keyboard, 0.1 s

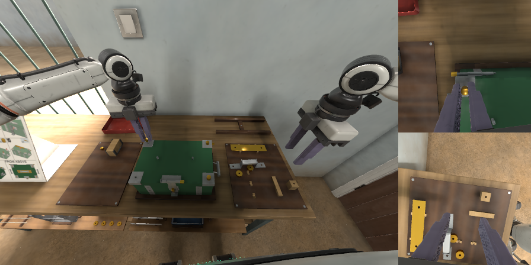R 318 365 258, 0 100 0, -3 0 -100, 52. L -200 374 338, 0 100 0, 99 0 11, 13. Base. Head -6 46. Camera 1317, 0 72 70, 100 0 0

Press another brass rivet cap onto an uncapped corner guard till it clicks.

L> f3 x12
